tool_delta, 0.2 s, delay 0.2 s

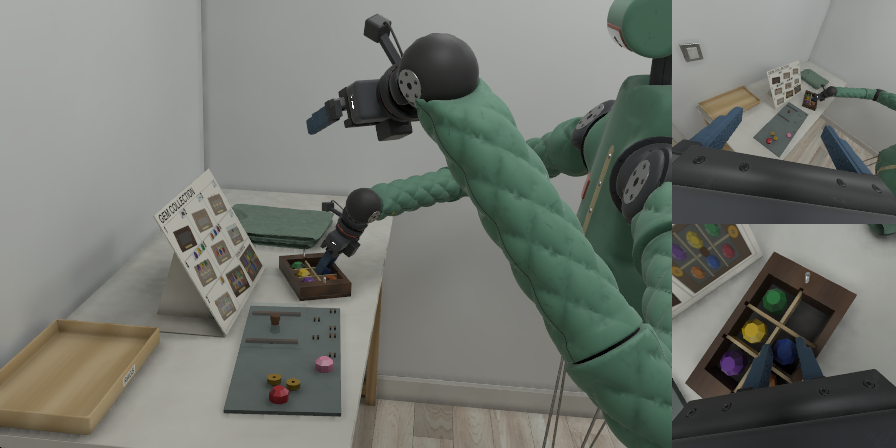R -9 719 1885, -45 86 24, 47 0 88, 33. L 31 191 1048, -41 41 81, 89 -2 46, 110. Base. Camera 758, 1 30 95, 100 -3 0

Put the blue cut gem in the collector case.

R500500500500500500515 L500500500
